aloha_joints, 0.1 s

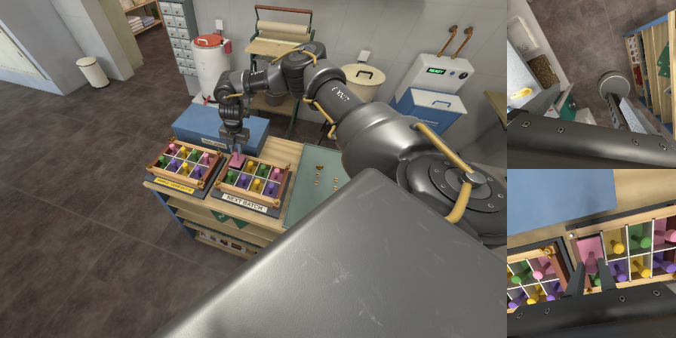R joints 88 30 -113 72 -67 5 9, 601 -309 1009, 0 -1 -100, -83 -56 0, 24. L joints -15 134 20 108 -74 39 128, 416 482 1358, 0 0 -100, 0 -100 0, 110. Torso joints 921. Base. Head -36 53. Camera 112 -42 1608, 49 -36 -80, -59 -81 0
[-0.265, 2.332, 0.347, 1.887, -1.290, 0.682, 2.227, 1.00, 1.539, 0.518, -1.969, 1.256, -1.169, 0.095, 0.163, 0.22, 0.921, 0.000, 0.000, 0.000, -0.630, 0.921]

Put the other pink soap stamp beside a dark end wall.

[-0.265, 2.331, 0.344, 1.884, -1.290, 0.681, 2.223, 1.00, 1.529, 0.518, -1.969, 1.254, -1.161, 0.087, 0.162, 0.16, 0.921, 0.000, 0.000, 0.000, -0.630, 0.921]
